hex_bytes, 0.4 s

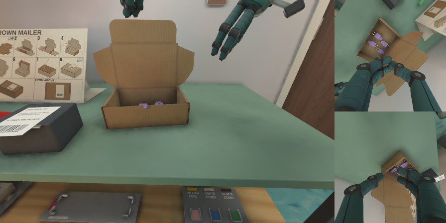R 140 23 366, -39 91 16, -57 -10 -82, 30, tips 0 -24 145, 12 23 146, -12 23 147. L -86 -66 377, -8 96 27, -64 -26 72, 0, tips 0 5 144, 12 -4 146, -12 -3 146. Base. Head -7 28. Camera 220, 0 47 88, 100 0 0

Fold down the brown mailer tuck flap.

61965B8206C2770497C378008008008008008008008008006DC96D78178379DB8BFFF800800800800800800800800800800800800800800
